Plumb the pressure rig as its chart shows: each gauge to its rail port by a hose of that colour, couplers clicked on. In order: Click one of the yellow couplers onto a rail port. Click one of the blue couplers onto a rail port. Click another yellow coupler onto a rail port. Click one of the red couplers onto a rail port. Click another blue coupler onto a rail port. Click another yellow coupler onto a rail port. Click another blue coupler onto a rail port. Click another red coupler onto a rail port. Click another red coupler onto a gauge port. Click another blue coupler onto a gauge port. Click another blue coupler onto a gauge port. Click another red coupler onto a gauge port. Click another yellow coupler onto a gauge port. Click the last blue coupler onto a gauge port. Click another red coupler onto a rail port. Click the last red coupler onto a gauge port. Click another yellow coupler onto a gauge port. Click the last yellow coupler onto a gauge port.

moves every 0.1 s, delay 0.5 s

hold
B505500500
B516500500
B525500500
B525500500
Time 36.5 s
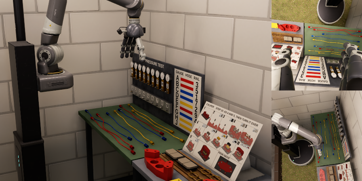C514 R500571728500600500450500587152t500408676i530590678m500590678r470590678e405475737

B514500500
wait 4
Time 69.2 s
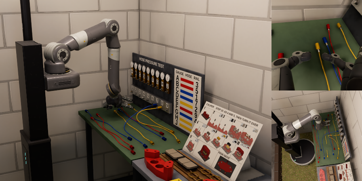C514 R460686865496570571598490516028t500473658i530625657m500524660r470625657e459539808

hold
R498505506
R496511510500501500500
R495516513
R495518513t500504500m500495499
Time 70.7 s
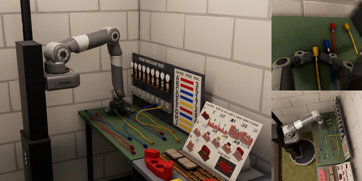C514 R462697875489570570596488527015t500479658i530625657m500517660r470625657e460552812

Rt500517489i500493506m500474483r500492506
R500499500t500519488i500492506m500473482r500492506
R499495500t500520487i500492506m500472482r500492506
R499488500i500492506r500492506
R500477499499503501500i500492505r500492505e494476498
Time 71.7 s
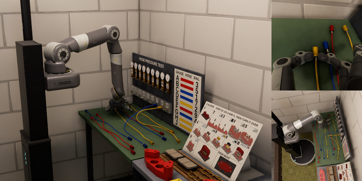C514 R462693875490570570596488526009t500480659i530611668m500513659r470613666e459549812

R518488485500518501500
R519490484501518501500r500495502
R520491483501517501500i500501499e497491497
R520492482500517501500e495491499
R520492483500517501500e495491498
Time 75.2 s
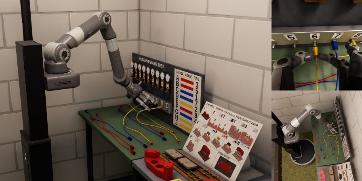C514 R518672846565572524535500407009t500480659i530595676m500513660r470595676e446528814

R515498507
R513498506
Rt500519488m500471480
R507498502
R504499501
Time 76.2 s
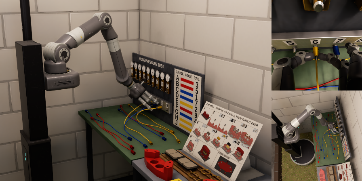C514 R522672848565572525536500407009t500481658i530595676m500514660r470595676e448529814

Rt500505497m500492496
R499499499t500499500m500501500
R499499499t500498500m500503500
R499498499t500497500m500504500
R498496498t500495500m500505500
R494493498t500492499i500515492m500510500r500514493
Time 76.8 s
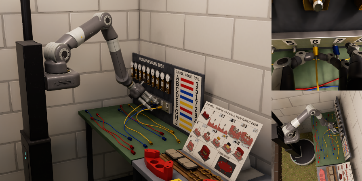C514 R522672848565572525536500407009t500481659i530595676m500513660r470595676e448529814

R486487499500498500500t500495499i500517491r500517491
R477483501500495500500i500521487r500517490
R467482504499491499500i500516489r500516489
R459484507499488499500i500513490r500514490e485479496
R456487512499486500500i500508493r500511492
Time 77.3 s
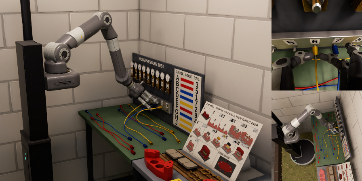C514 R521671848565572525536500407015t500478659i530595676m500516660r470595676e447528814

R457492515499484500500
R461499519499483499500i500502498r500502498
R465506523499482499500
R470513526499482499500i500503497r500502498
R474518528500482499500i500505496r500503497e505517510
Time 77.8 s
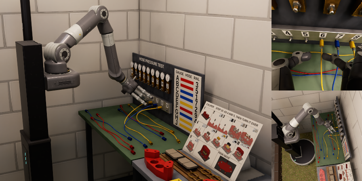C514 R506662849562571532548498412029t500473658i530621661m500525660r470619662e442518811

R477521528500482499500
R478522529500482499500
R478522530500482499500
R479523530500482499500r500504496
R480523530500482499500
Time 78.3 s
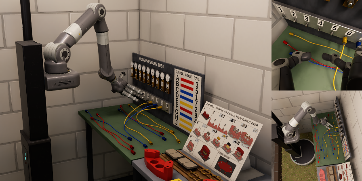C514 R484663860550571549573495432029t500473658i530621660m500525660r470622659e439516812

R482522530500482499500e505524509
R487521529499482499500
R492521528499482499500
R503520527500483499500
R513517524500484499500
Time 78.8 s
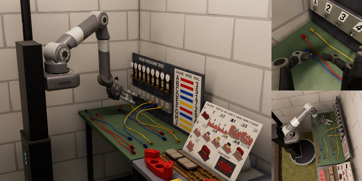C514 R471675876533570563592492461029t500473658i530623658m500525660r470622659e442529818

R516512517500488500500e518519491
R515507509500493500500
R509503504
hold
R501500500500500500500
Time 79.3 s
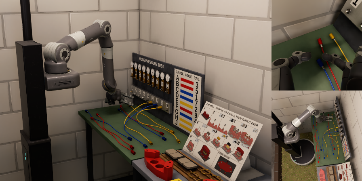C514 R464687893512570570599489494029t500473658i530623658m500525660r470622659e447543821

hold
hold
R502502505
R503505512
R502510515
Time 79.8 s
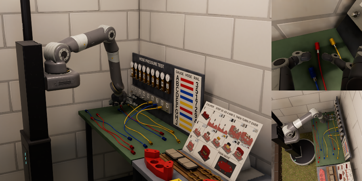C514 R469691899503570571599488507029t500473658i530623658m500525660r470622659e453549818

R502513514t500504500i500501499m500496500r500503497
R501511509t500505500m500495500
R500508504t500505500m500495500
R500504501t500504500i500502498m500495500r500503497
Rt500503500m500495500
Rt500503500m500495500
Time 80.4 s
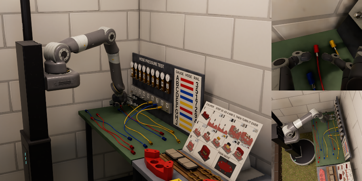C514 R470693902503571571599489507029t500473658i530623658m500525660r470622659e453553819

Rt500503500m500495500
Rt500504500m500495500
R500501500t500504500m500495500
Rt500502498i500502498m500495497r500503497
Ri500501499r500501499
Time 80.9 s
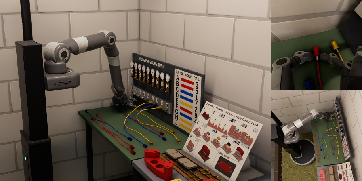C514 R470697906503571571599488507017t500478658i530622659m500518660r470622660e452558820

R500500500i500499500m500495496
R498495498t500504498m500494498r500500499
R496488496501501501500t500505498m500494498r500499500
R497477492501504501500i500502498m500493497
R499468487500508501500t500506497i500502498m500492496r500502499e488464501
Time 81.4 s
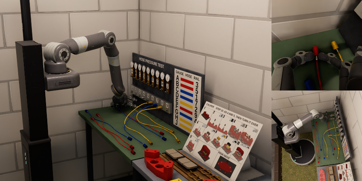C514 R470697906503570571599488507010t500481659i530622660m500514661r470621660e452558820

R503463482500512501500i500501499m500491495r500502499
R508462479500515501500t500507497m500490495r500501499
R512465477500517502500
R514470476500518502500t500508496m500489494
R514477475500518501500m500488494e481473500
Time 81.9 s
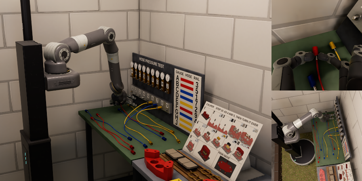C514 R469690903506570571599489502010t500480658i530615665m500513661r470615665e452552820

R514482475500518501500i500504497m500487493e482479501
R516487474500518501500t500509495m500486492e486484500
R517491472500518501500e488488501
R517493472501518501500t500510494m500485491e489491502
R516494473501518501500
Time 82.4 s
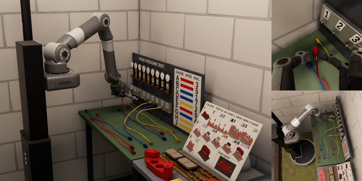C514 R475671890525570566596492472009t500481658i530613667m500513661r470613667e444530817

R516496472500518501500t500511494i500501499m500484490r500503498
R517497473500518501500
R518498475501518500500t500512493m500482489r500502498
R519500477501518500500
R520504482500518501500i500502498m500481488
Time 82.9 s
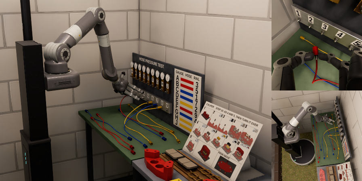C514 R485665875544571555581496441009t500481659i530614666m500513661r470613667e437521817

R522508488500517501500
R523513495501516501500t500513492i500502498m500479487r500504497e489519518
R523516499500516500500e488524521
R517513503500512500500t500514491i500504497m500478486r500504497e489521518
R511509504500507500500e492516513
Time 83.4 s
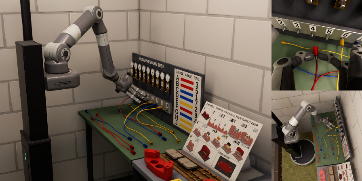C514 R496664861559571538556498417009t500481659i530612668m500513661r470611668e434520818

R506505502500503500500t500515490m500477485r500502498e495509507
R502502501500501500500e498504503
Rt500515491i500502498m500478486r500502499
Rt500512493i500500499m500483490r500501499
Rt500510494m500485491r500501499
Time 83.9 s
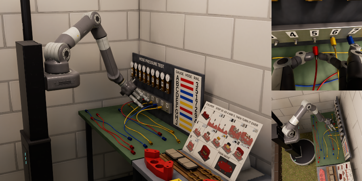C514 R507670860566572523533500406009t500481659i530608670m500513661r470610669e429529826

R502500500500499499500i500502498
R504500501500499498500
R505500502
R506499503
R507500503
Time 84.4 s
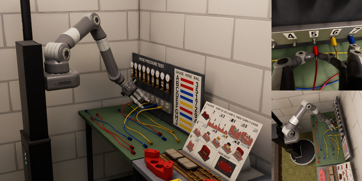C514 R508672860566572521530500405009t500481659i530605672m500513661r470607671e428531827

R508500502
R508500503
R510499504t500512493m500481489
R513499505t500514492m500478487
R515498506t500516491m500475485
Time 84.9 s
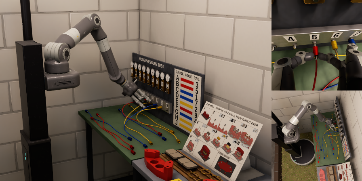C514 R511671862567571521531500405009t500481659i530602674m500513661r470602674e428532828

R513498505t500518489m500473482
R510498504t500519488m500470480
R507499502t500520487m500469478
R503499501
R503499500
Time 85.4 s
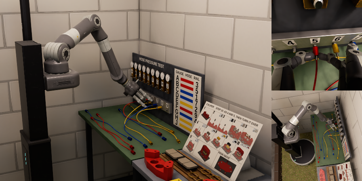C514 R514672863567571521531500405009t500481658i530602674m500514660r470602674e429534828

hold
hold
R500499499
R498499498t500520487i500506497m500470478
R498500498500500500500t500514491m500478485r500509494
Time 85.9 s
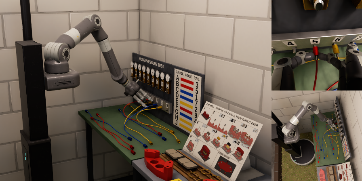C514 R514672863567571522531499405009t500481658i530602674m500514661r470602674e430534828

R499500498t500502497i500512492m500496494r500518488
R499499499t500493499i500515489m500510499r500516489
R499498499t500492499m500513499r500519485
R497495498t500491500m500514501r500512490
R494492497500499500500t500496500i500505496m500506501r500506495
R489486494500497500500i500505496r500503497
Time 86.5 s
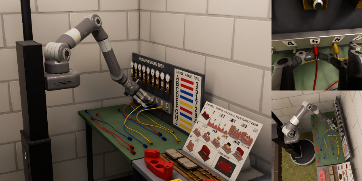C514 R514672863567571522531500405009t500481659i530605672m500513661r470603673e430533828

R484480491500494500500i500505496m500499500
R478478490499489500500i500505495
R475480492499485500500
R474485496499483500500i500504496
R473491500500482499500
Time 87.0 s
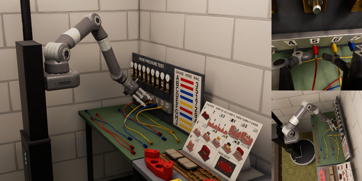C514 R512670862567571522532500405030t500473658i530618663m500526660r470623658e429531827

R473496505500481499500i500505496
R474499507500481500500i500505496
R475502508499482500500
R475504510499482499500i500501499e507501495
R474504511500481499500i500501499e507503496
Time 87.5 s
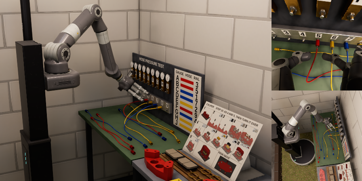C514 R500659858561571535552498415029t500473658i530620661m500525660r470625657e433516816

R474505511500481500500
R476504510500482500500
R476505510500482500500
R477507511500481500500
R481508511499481499500
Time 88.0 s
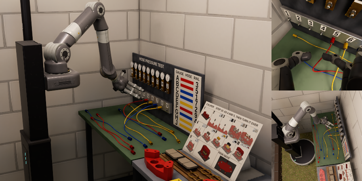C514 R485658862547570554578495438029t500473658i530624658m500525660r470625656e437513810

R485510510499482499500e510510500
R489514510500482500500e513514501
R494518510500481500500
R501522510500481499500
R508526509500482499500
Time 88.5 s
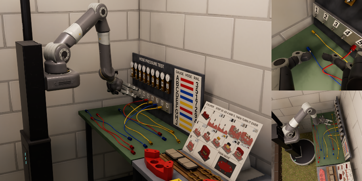C514 R470661868526570566595493470029t500473658i530623658m500525660r470625656e442515808

R513530509500482499500e523535499
R517532509500483499500e520539501
R519531507500484500500e517539501
R515524505500488500500
R510515502500493499500
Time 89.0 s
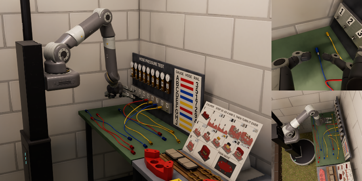C514 R465670874503570571599490505029t500473658i530623658m500525660r470625656e450525809

R504507501500497499500
hold
R500500500500500500500
R500499500
hold
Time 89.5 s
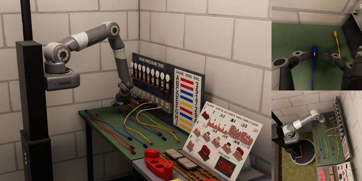C514 R472686878482570569593489535029t500473658i530623658m500525660r470625656e460544810

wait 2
R498502503500503500500
R495505506500507500500
R493509508500510500500
R493512509500511500500
R494514507500508500500
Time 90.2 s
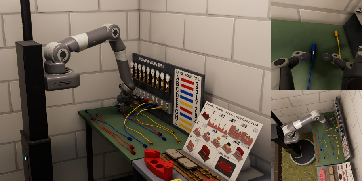C514 R473688879481570568592489538029t500473658i530623658m500525660r470625656e460546810

R496515504500504499500t500504500m500496500
R498512503t500505500m500495500
R499509502500501500500m500495500
R500504501t500504500m500495500
Rm500495500r500499501
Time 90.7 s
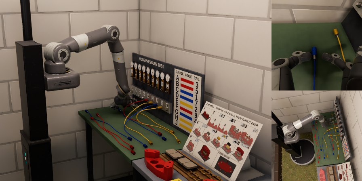C514 R470692883491570570597489524029t500473658i530623658m500525660r470625656e459548812

Rt500503500m500495500
Rt500503500m500495500
Rt500504500m500495500
Rt500504500m500495500
Rt500503498i500501499m500495497
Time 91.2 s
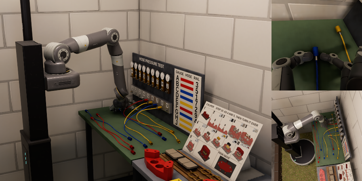C514 R470697884493570571597488521018t500478658i530623658m500519660r470626656e459553814

Rt500503498i500499500m500494497r500496504
R500500500i500499501m500493497r500494505
R500495500t500504498i500499501r500495505
R498488500
R494477498501503501500m500493496r500495504e494476499
R490469495500507501500t500505497i500499501m500492495r500497502e489467500
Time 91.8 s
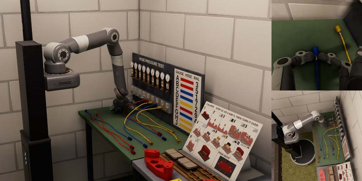C514 R470697884493571571597488521010t500481658i530623659m500514660r470625656e459553814

R483465493500511501500e484462501
R477466490500514501500t500506497i500498502m500490495r500496502e479463503
R476471485500516501500e476466505
R477476481500517502500t500507496i500498501m500489494r500496503e476471505
R482481477500518502500
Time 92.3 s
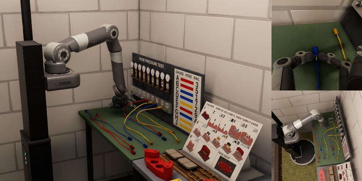C514 R468690883496570571598489517009t500481658i530621660m500513661r470619662e457547813

R487486475500518501500t500508496i500498501m500487493r500498502
R491491475500518501500t500509495i500494504m500487492r500498502
R495494476500518501500
R502495480500518501500t500510495i500494504m500485492r500497502
R510497485500518501500
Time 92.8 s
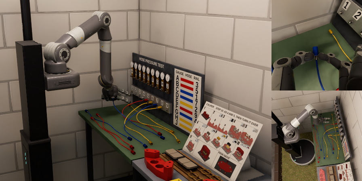C514 R457673874514571569599492488009t500481658i530618663m500513661r470614665e446528814

R518499493501518501500t500511494i500497502m500484490
R525501500501518501500m500483490r500498501e492501506
R531502507500518501500i500497502m500482489r500498501
R536502512500517500500
R539502513501517500500t500512493i500497502m500481488r500498501
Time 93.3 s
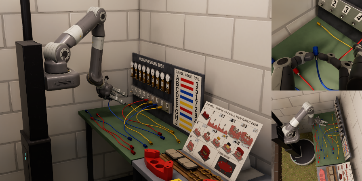C514 R455669862533571562591494458009t500481659i530612667m500513661r470612667e439521815

R540502514501517501500
R540502515500517501500t500513492i500498501m500479487r500498501
R540502515500517501500
R538502514501516501500t500514492i500498501m500478486r500498502
R535502513501515500500
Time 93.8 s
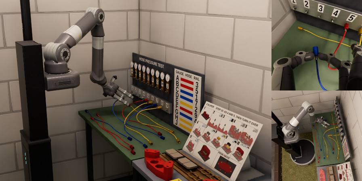C514 R473670864552571547569497428009t500481659i530608669m500513661r470608669e436522818

R526501510500511500500t500515491i500497502m500477485r500497502
R516500507500507500500t500515490m500476484
R508500503
Rt500516490i500498501m500475483r500498501
hold
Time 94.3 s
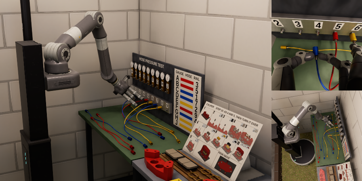C514 R493671872562572531545500411009t500481659i530605671m500513661r470606670e434528822

Rt500517489i500497501m500474482r500497501
R500499500500501500500i500497501m500473481r500497501
R502499500
R504499501499502500500t500518488i500498501m500472480r500498501
R506500502
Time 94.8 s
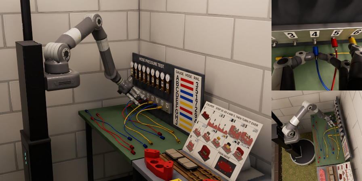C514 R501672875565572524534500406009t500481659i530602673m500513661r470602673e431532826

R506500503t500519487i500498501m500471478r500498501
R507500502
R508500503t500520487i500498501m500470478r500497501
R508500503500500501500
R511499504
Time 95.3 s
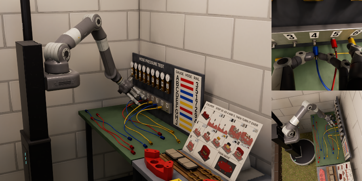C514 R502671875565572522533500405009t500481659i530599674m500513661r470599674e430532827

R513499505i500498501r500499501
R515498506
hold
hold
R507499502
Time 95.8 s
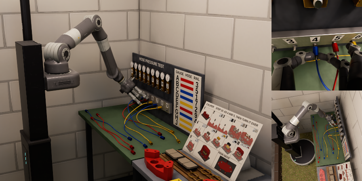C514 R505672877565573522532500405009t500481659i530596675m500513661r470595675e431534827

R503499501
R503499500
hold
hold
R500499499
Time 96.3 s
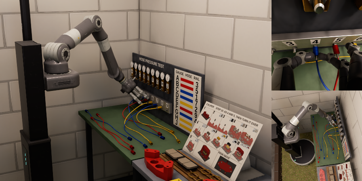C514 R506672878564573522533500405009t500481658i530595676m500514661r470595676e431534827

R498499498t500515491m500476485
Rt500505497m500491495
Rt500499500m500501500
R499499499t500498500m500503500
R499498498t500496500m500504500
R496494497t500495500m500505500
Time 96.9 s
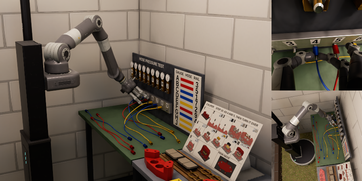C514 R506671878565573522533500405009t500481659i530595676m500513661r470595676e431534827

R491489497500499500500t500492499i500514493m500510499r500515492
R478486497500496500500t500495499i500517491r500520489
R467486497501492500500i500517490r500520488
R458489498501488500500i500516489r500515489
R453494501501486500500i500514490r500511491
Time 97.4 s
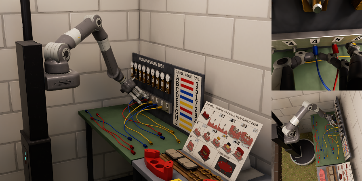C514 R506671877565573522532500405012t500480659i530595676m500515661r470595676e431533827

R453498507501484500500i500510492r500508493
R455500512501483500500i500505496r500505496
R460502517501482500500i500502498
R464504520501482500500i500504496
R467506522501482501500
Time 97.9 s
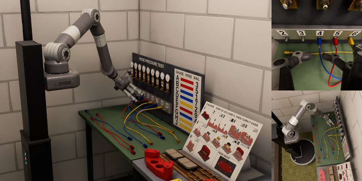C514 R492664875562573530543500410028t500473658i530614666m500524660r470616664e429523822

R470508524501482501500
R476511524501482501500i500503497
R483515522501482501500i500503497
R495523520501482501500e525526499
R507530519501483501500
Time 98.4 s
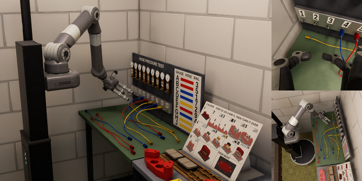C514 R467664882549572549570501429029t500473658i530622659m500525660r470625657e429520821

R519535515501484501500i500503497
R528536513501486501500
R533530512501490501500
R533521512501494501500i500503497
R524516509
